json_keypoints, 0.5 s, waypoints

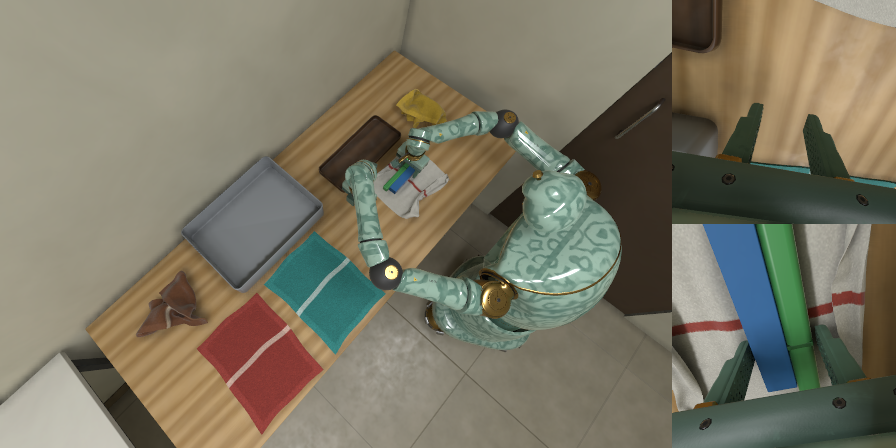R 637 -10 19, 0 -1 -100, 100 3 0, 60. L 655 258 102, -1 2 -100, -100 -1 1, 41. Base. Camera 377 616 1180, 25 -22 -94, -71 -70 -2
{"right": {"points": [636.5, -9.1, 138.8, 596.9, -11.2, 18.7, 676.9, -8.5, 19.0]}, "left": {"points": [656.6, 256.2, 222.0, 624.9, 258.2, 102.3, 685.9, 258.5, 101.7]}, "base": [0.0, 0.0, 0.000]}

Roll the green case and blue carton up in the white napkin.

{"right": {"points": [636.8, -10.0, 157.8, 597.1, -12.2, 37.7, 677.1, -9.3, 38.0]}, "left": {"points": [661.4, 241.5, 217.1, 629.7, 243.4, 97.4, 690.8, 243.8, 96.8]}, "base": [-0.1, -0.1, 0.000]}
